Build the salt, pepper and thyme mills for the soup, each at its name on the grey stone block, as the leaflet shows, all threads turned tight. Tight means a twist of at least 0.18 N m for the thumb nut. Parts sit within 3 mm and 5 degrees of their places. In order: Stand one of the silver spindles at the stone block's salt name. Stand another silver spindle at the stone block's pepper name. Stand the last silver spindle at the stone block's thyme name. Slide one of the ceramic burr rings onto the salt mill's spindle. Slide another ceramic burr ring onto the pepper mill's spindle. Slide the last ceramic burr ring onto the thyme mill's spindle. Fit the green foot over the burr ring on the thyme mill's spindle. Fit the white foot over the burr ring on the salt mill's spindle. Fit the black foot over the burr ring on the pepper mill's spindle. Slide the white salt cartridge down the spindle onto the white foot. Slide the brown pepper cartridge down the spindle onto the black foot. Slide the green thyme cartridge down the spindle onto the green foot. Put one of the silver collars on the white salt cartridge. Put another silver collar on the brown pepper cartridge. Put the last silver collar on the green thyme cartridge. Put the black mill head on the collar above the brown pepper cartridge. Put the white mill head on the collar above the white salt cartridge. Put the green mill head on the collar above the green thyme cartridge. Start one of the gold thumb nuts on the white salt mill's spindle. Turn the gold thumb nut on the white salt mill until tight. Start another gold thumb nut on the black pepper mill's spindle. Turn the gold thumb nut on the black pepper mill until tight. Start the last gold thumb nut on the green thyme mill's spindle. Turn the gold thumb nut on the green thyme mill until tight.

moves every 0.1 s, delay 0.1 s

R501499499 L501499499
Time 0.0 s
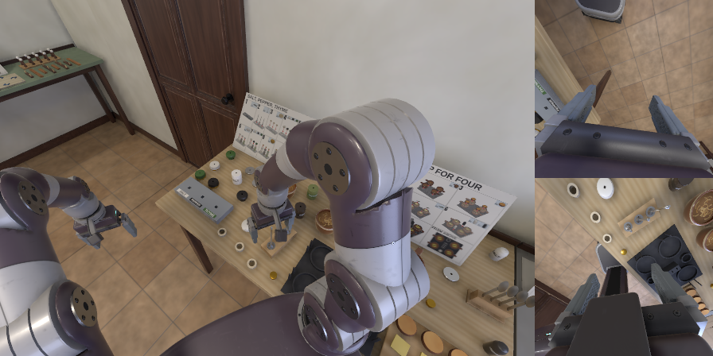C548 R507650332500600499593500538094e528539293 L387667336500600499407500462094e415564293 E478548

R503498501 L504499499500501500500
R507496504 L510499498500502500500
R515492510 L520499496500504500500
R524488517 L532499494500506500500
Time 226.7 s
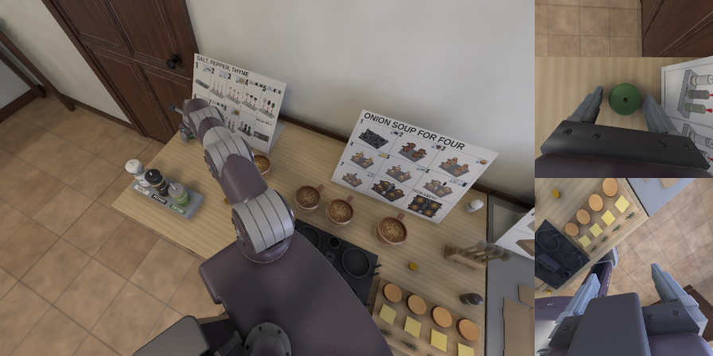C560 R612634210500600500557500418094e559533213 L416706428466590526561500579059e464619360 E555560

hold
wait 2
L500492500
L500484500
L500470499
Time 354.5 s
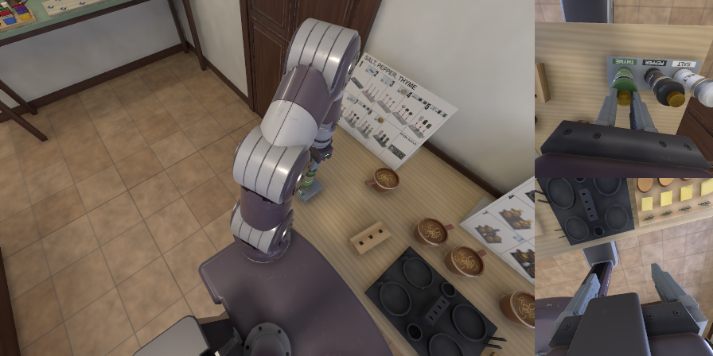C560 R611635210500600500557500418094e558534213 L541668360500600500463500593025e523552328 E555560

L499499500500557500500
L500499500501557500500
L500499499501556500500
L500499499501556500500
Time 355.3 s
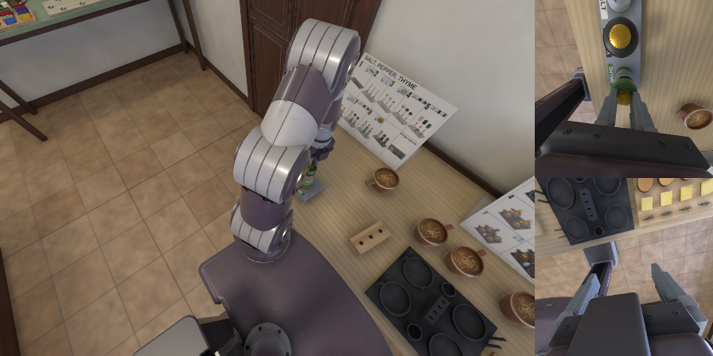C560 R611635210500600500557500418094e558534213 L541668360499600500596501528025e523552328 E555560

L500499500501553500500
L500499500501534499500
hold
hold
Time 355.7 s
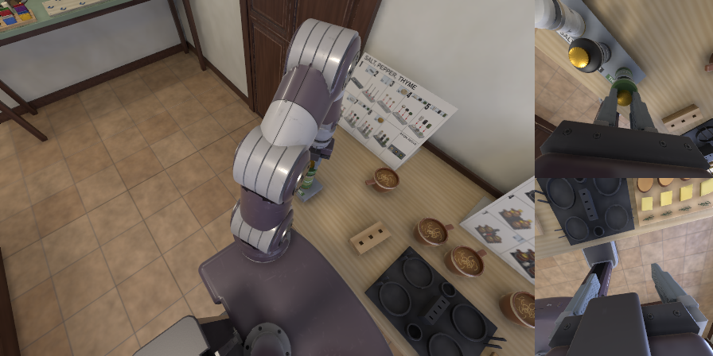C560 R611635210500600500557500418094e558534213 L541668360500600500595500469025e523552328 E555560

L500499499500500500500
hold
hold
L500499499500500499511
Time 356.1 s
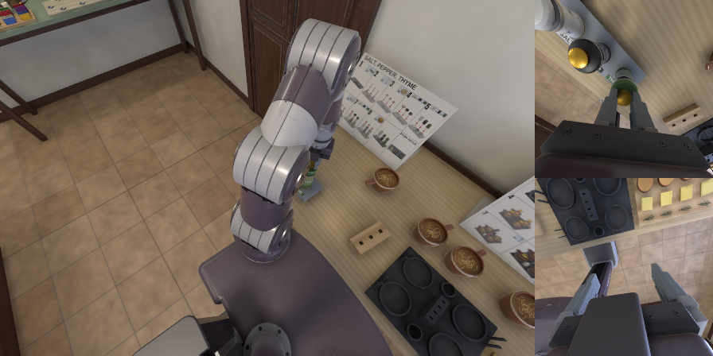C560 R611635210500600500557500418094e558534213 L541668360500600501595501468025e523552328 E555560

hold
hold
hold
L499500500500496500500
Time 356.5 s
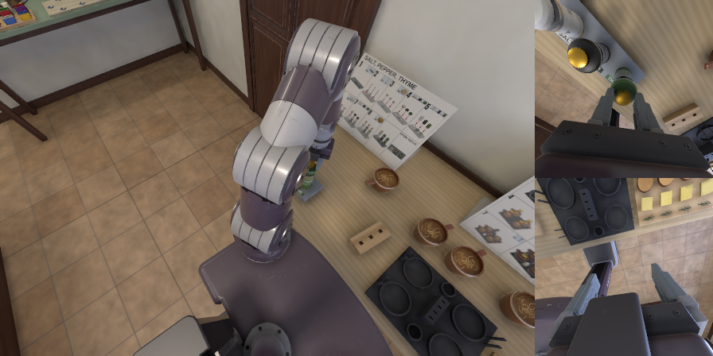C560 R611635210500600500557500418094e558534213 L541668360500600501595500468036e522552328 E555560

L499500500499477500500
L500499500499456500500
L500499499500446500500
L500499499500444500500
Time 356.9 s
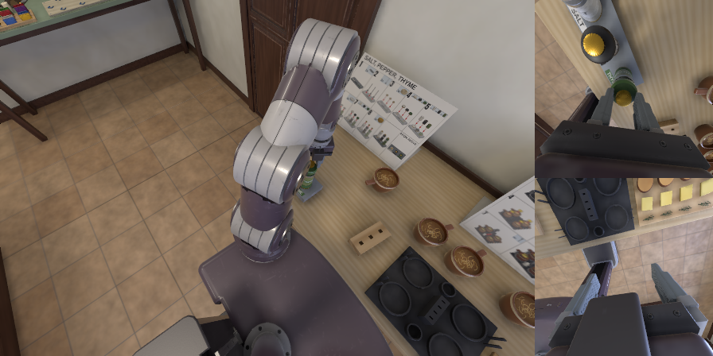C560 R611635210500600500557500418094e558534213 L541668360500600500599500511036e523552328 E555560

L499500499500443499500
L499500499500443499500
L499499499499444500500
L500499500499444500500
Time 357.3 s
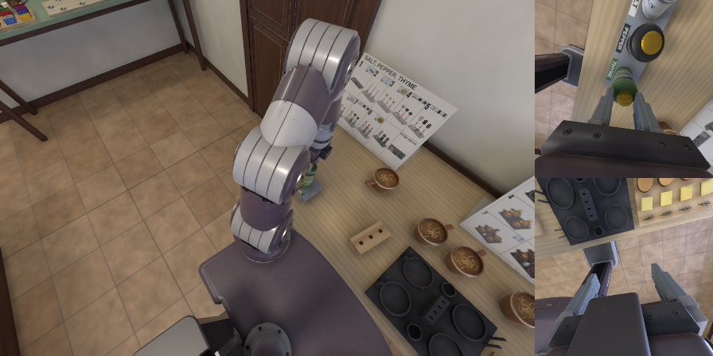C560 R611635210500600500557500418094e558534213 L541668359500600500559500581036e522552328 E555560

L500499500500443500500
L500499499500443500500
L500499499500444499500
L499500500500444499500
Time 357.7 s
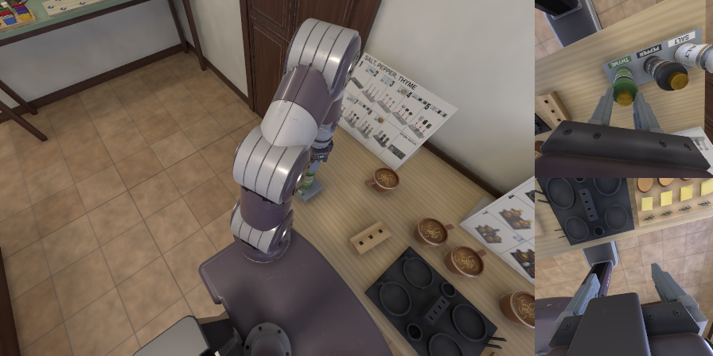C560 R611635210500600500557500418094e558534213 L541668360500600500480500598036e523552328 E555560

L499500500499444499500
L500499500499443499500
L500499499500443500500
L499499499500444500500
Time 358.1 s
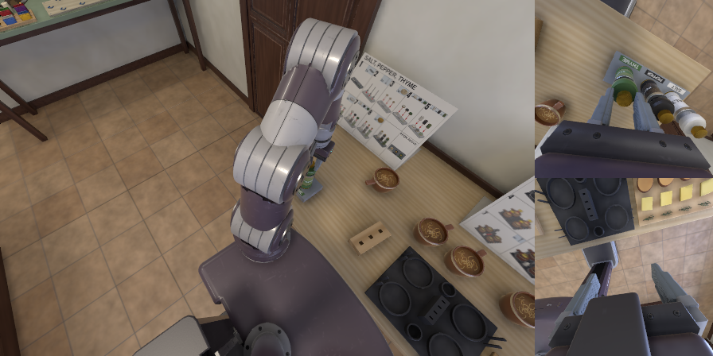C560 R611635210500600500557500418094e558534213 L541668360500600500414500551036e523552328 E555560

L499499499500444499500
L500500499499444499500
L500500499499443499500
L500499500500443500500
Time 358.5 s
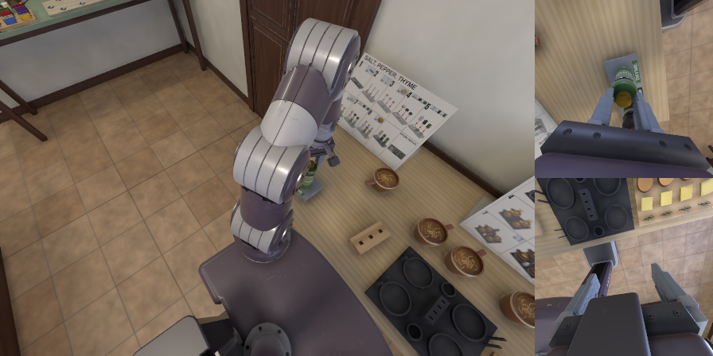C560 R611635210500600500557500418094e558534213 L541668360500600500404500471036e523552328 E555560

L499499500500444500500
L500499500500444499500
L499499499500444499500
L499499499500444500500
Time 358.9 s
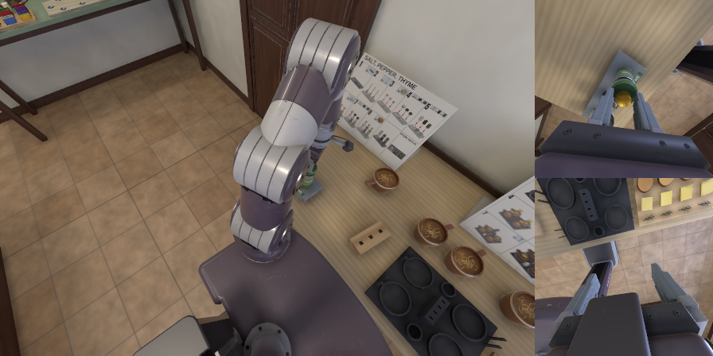C560 R611635210500600500557500418094e558534213 L541668360500600500457500409036e523552328 E555560

L500500499500443500500
L500500500500443499500
L500499500500444499500
L499499500500448499500
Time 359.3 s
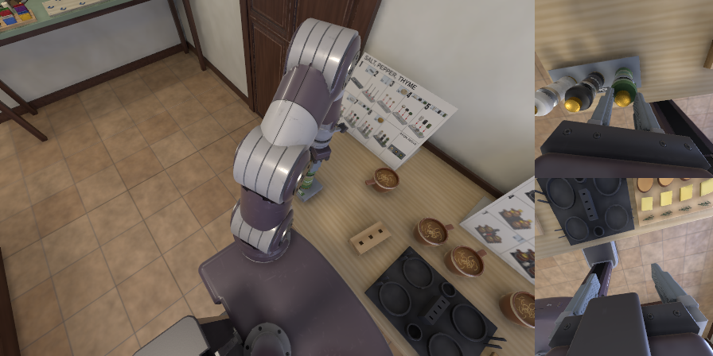C560 R611635210500600500557500418094e558534213 L541668360500600500539500408036e523552328 E555560

L500499499500467500500
L500500499500487500500
hold
L499499500500500500476
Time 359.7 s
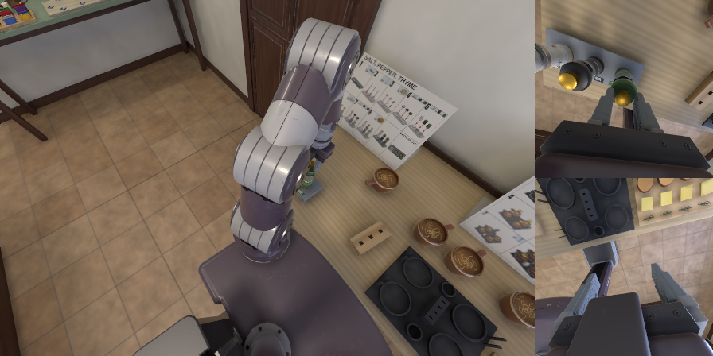C560 R611635210500600500557500418094e558534213 L541668360500600500572500431036e523552328 E555560

hold
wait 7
L499498499
hold
hold
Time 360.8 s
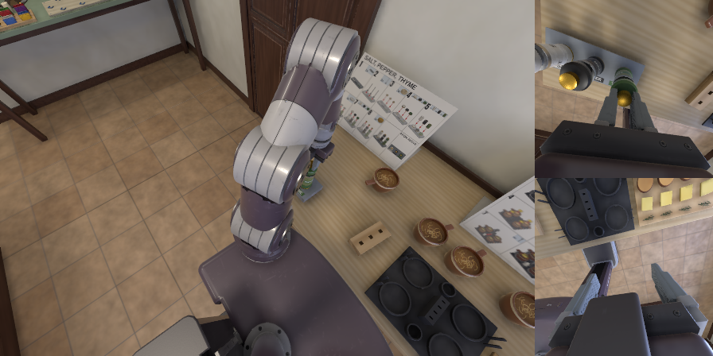C560 R611635210500600500557500418094e558534213 L541668359500600500572500430025e522552328 E555560

L499498499500524500500
L499498499500547501500
L499498499501556501500
L500498500501556500500
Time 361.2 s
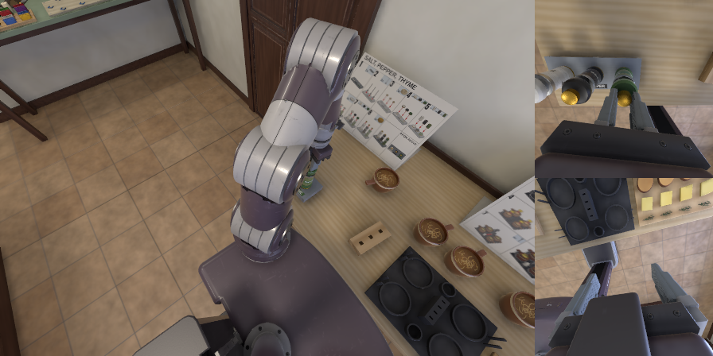C560 R611635210500600500557500418094e558534213 L541668359500600500535500406025e523552328 E555560

L500498500501556500500
L500498500501556500500
L500499500501556500500
L500499500501556500500
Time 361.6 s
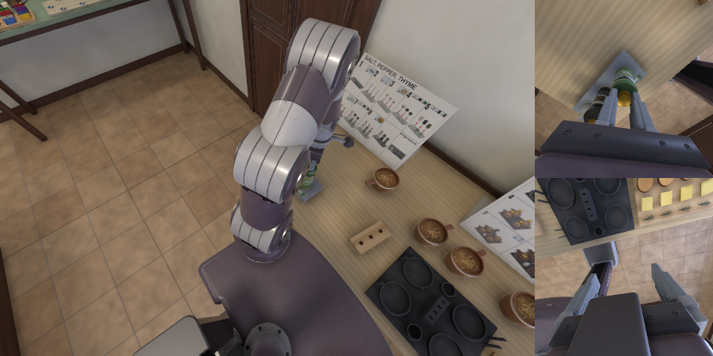C560 R611635210500600500557500418094e558534213 L541668359500600500455500411025e523552328 E555560

L499499500501557500500
L499498500501557500500
L500498499500556500500
L500499499500556501500
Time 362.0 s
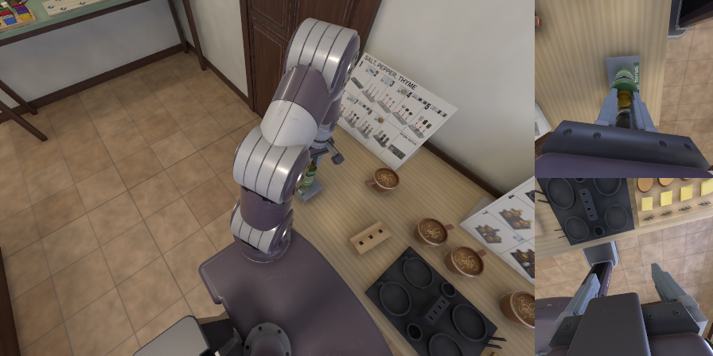C560 R611635210500600500557500418094e558534213 L541668360500600500404500473025e522552328 E555560

L500499499501557500500
L500499499501557500500
L500498499500556500500
L500498499500556501500
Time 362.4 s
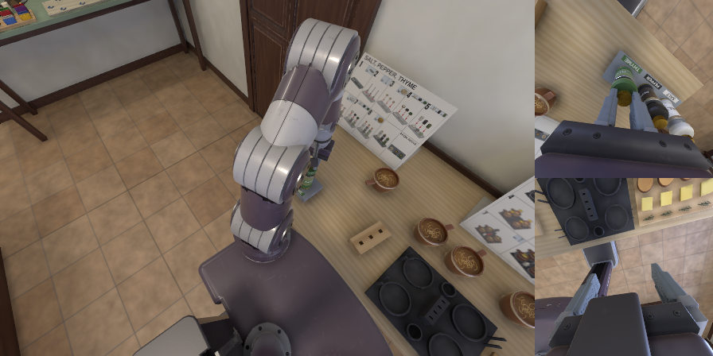C560 R611635210500600500557500418094e558534213 L541668360500600500415500553025e523552328 E555560

L499498499500557500500
L499499499501557500500
L499499499501556500500
L500499499501556501500
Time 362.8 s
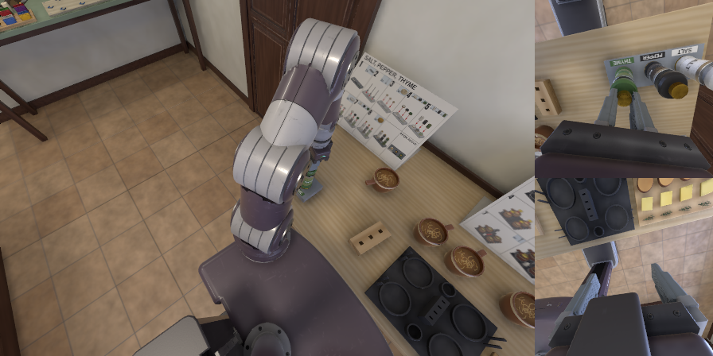C560 R611635210500600500557500418094e558534213 L541668359500600500482500598025e522552328 E555560

L500499500501557501500
L500498500500557500500
L499499500500556500500
L499499500501556500500
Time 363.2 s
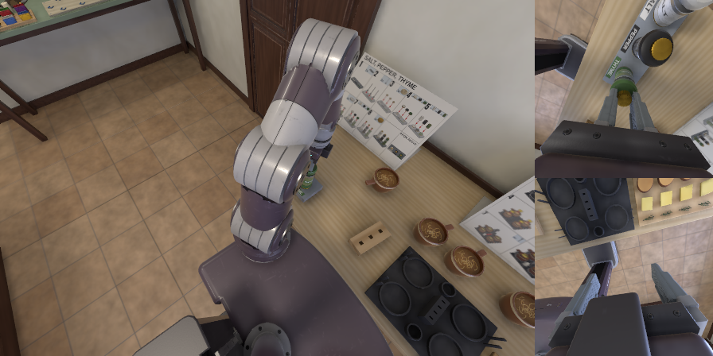C560 R611635210500600500557500418094e558534213 L541668359500600499561501579025e523552329 E555560

L500498499501557500500
L500498499501557500500
L500498499501556500500
L500498500501552499500
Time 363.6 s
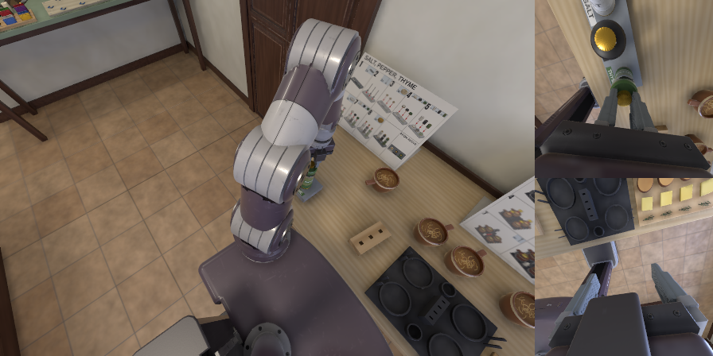C560 R611635210500600500557500418094e558534213 L541668359499600500600501508025e523552328 E555560

L500498500500533499500
L500498499500513499500
hold
hold
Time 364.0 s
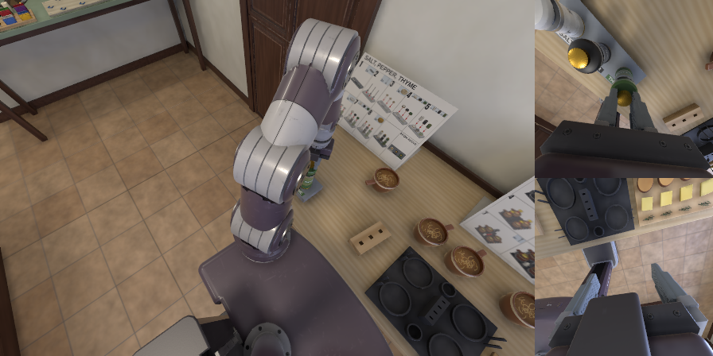C560 R611635210500600500557500418094e558534213 L541668359500600500595500468025e523552328 E555560

hold
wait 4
L501498499500500500511
hold
hold
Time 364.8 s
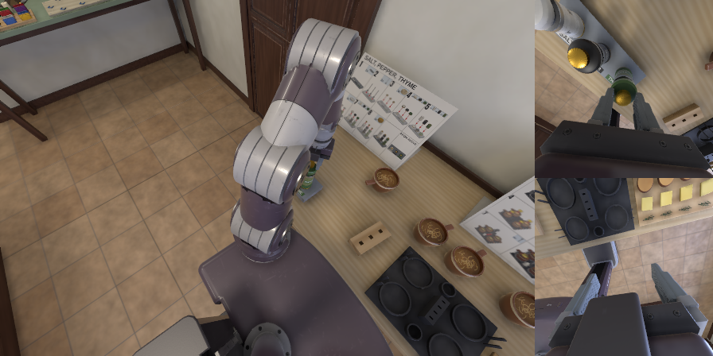C560 R611635210500600500557500418094e558534213 L541668360500600501595501468036e523552328 E555560

hold
L499499499500487499500
L499499499500465499500
L499500499499450500500
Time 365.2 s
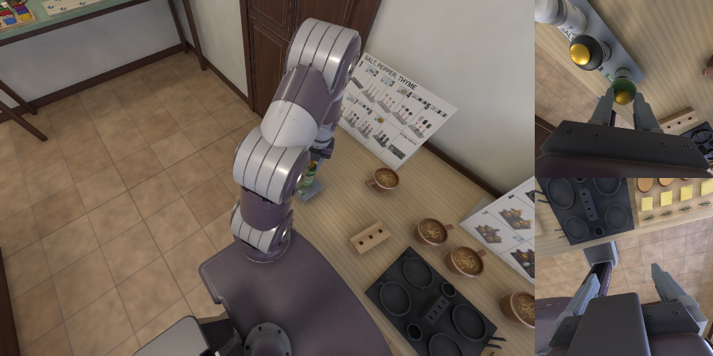C560 R611635210500600500557500418094e558534213 L541668359500600501598500482036e523551328 E555560

L499500499499445500500
L500499500500443500500
L500499500500443500500
L500499499500444499500
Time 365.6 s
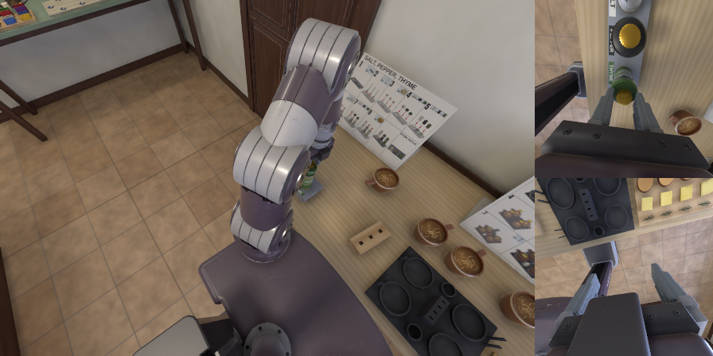C560 R611635210500600500557500418094e558534213 L541668359500600500581500559036e523552328 E555560

L499499499500444499500
L499499500500443500500
L499500500499443500500
L500500499499444499500
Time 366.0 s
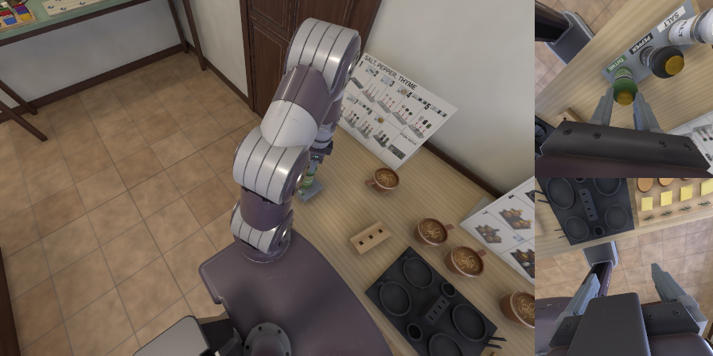C560 R611635210500600500557500418094e558534213 L541668360500600500510500599036e523551328 E555560

L500499499500444499500
L500499499500444500500
L500499499499444500500
L499500500499443499500
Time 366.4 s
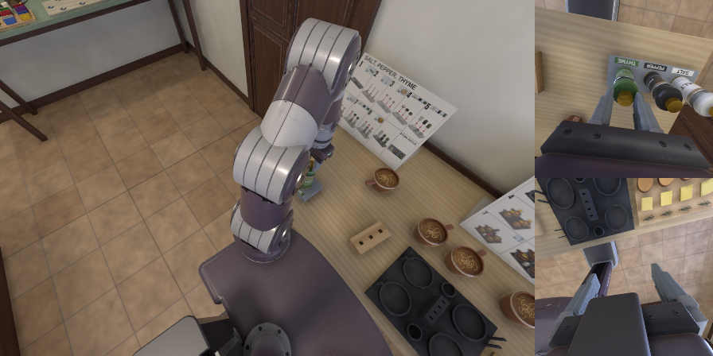C560 R611635210500600500557500418094e558534213 L541668359500600500434500575036e523551328 E555560

L499500500500443499500
L499499499500444500500
L500499499500444500500
L500499500500443499500
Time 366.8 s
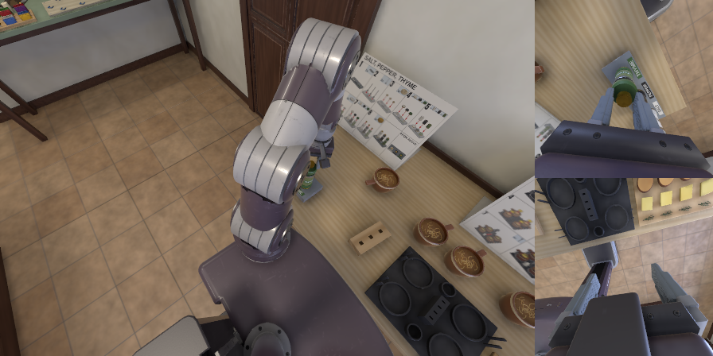C560 R611635210500600500557500418094e558534213 L541668359500600500400500501036e523551328 E555560

L500499500500444499500
L499499500500444499500
L499500499500444499500
L500500499499443499500
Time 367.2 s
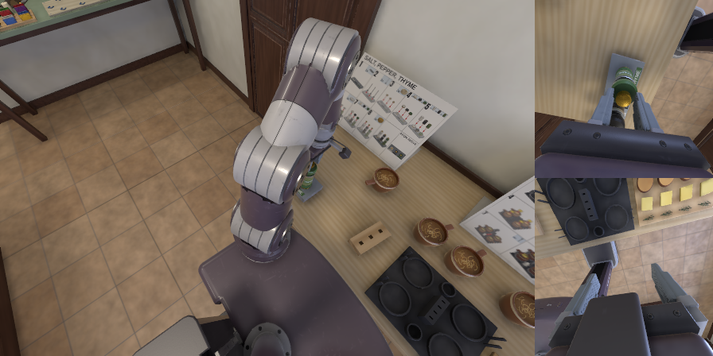C560 R611635210500600500557500418094e558534213 L541668360500600500432500427036e523551328 E555560

L500499499499443500500
L500499500500444500500
L500499500500444500500
L499499499500444499500
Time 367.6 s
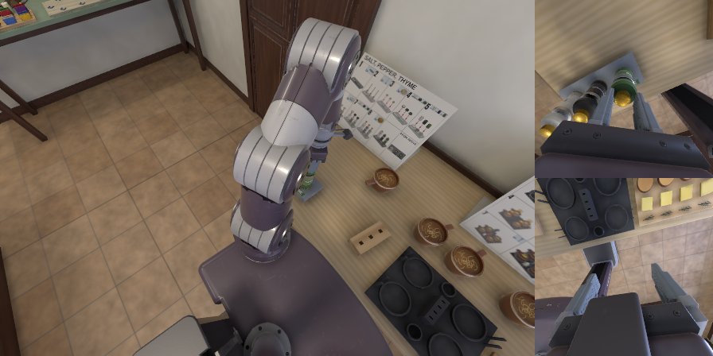C560 R611635210500600500557500418094e558534213 L541668359500600500508500400036e523552328 E555560

L499499499500444499500
L499499499500456500500
L500500500500478500500
L500500500500494500500
